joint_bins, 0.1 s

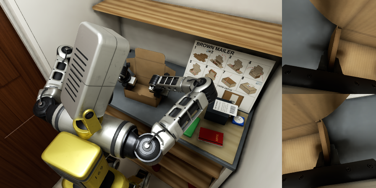R joints 105 25 -123 101 -108 57 85, 516 -104 24, 42 -2 -91, -4 -100 0, 10. L joints 105 26 -123 99 -107 55 80, 525 105 23, 42 -1 -91, -2 -100 0, 10. Torso joints 378. Base. Camera -193 -334 838, 60 32 -73, 41 -91 -5

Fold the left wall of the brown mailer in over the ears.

128 129 128 130 123 127 131 59 130 129 129 129 130 130 127 59 128 128 128 128
